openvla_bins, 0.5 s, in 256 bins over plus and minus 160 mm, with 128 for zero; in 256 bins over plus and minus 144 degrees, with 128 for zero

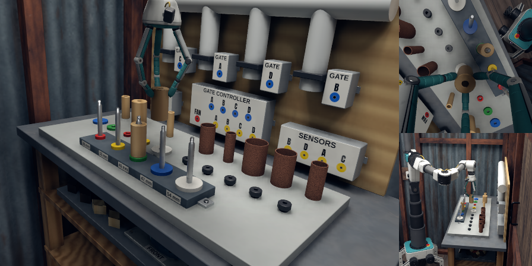R -94 -99 753, -7 94 33, -97 -14 20, 36, tips 0 -26 199, 21 12 199, -21 12 199. Base. Camera 1196, 7 -94 -32

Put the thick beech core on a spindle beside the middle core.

143 131 51 128 128 128 32 128 128 128 128 128 128 128 128 128 128 128 128
